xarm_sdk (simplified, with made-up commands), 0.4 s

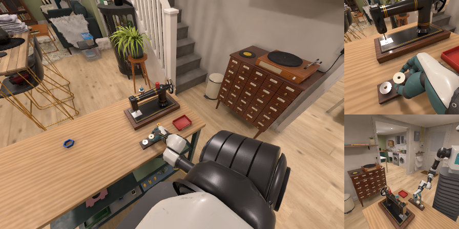R 406 -303 48, 57 43 -70, 61 -79 0, 16, tips 14 25 124, 15 68 125, 7 44 66, -10 42 59, -22 40 54. Base. Head -49 49. Camera 42 -63 732, 43 -50 -75, -76 -65 0
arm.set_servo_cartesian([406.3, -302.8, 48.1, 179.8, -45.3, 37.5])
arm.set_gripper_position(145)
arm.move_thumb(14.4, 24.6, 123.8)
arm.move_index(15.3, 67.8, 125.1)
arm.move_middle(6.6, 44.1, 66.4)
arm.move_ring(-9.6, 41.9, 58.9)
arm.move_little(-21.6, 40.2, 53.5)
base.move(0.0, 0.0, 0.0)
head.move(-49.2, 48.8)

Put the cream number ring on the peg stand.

arm.set_servo_cartesian([405.7, -302.7, 37.9, 179.9, -45.3, 37.4])
arm.set_gripper_position(14)
arm.move_thumb(15.4, 29.6, 123.8)
arm.move_index(15.2, 63.3, 124.1)
arm.move_middle(6.5, 44.1, 66.8)
arm.move_ring(-9.6, 42.0, 58.8)
arm.move_little(-21.4, 40.2, 53.4)
base.move(-0.1, 0.0, 0.0)
